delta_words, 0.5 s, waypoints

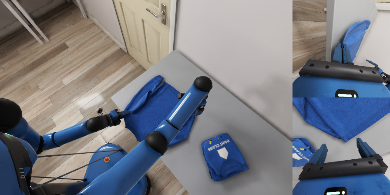R 183 859 360, 0 100 0, -25 0 97, 94. L -215 958 361, 61 62 49, 48 -79 39, 7. Base. Camera 985, -8 90 44, 100 9 0

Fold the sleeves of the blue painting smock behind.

L right 33 near 22 cw 5 close 1 B500500551
